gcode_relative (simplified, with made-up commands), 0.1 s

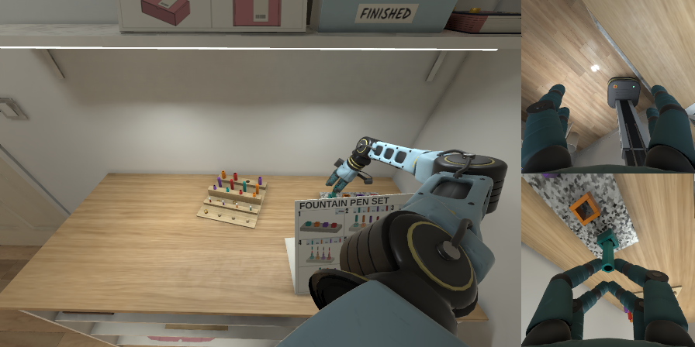R 307 -683 106, 33 8 -94, -23 97 0, 10, tips 19 -13 130, 19 13 130, -19 5 130, -19 -5 130. L 509 214 386, 0 0 -100, 0 -100 0, 112, tips 19 66 131, 19 -66 131, -19 -66 131, -19 66 131. Base. Head -46 41. Camera 112 -62 684, 52 -54 -66, -72 -70 0

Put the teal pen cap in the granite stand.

T1 G91 G1 X-0.1 Y-0.5 Z-0.6 A0.0 B0.0 C0.0 S0.0
